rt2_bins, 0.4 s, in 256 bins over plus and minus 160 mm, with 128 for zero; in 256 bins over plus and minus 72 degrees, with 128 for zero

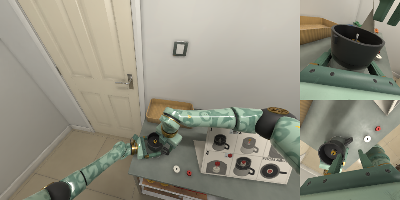R 385 -63 158, 1 0 -100, -68 -73 -1, 50. L 434 -16 50, 28 -94 -19, -96 -29 1, 94. Base. Head 3 40. Camera 124 4 671, 76 4 -64, 5 -100 0

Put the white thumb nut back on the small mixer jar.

0 95 90 82 129 128 76 138 128 128 128 128 128 128 60 128 128 128 128 128
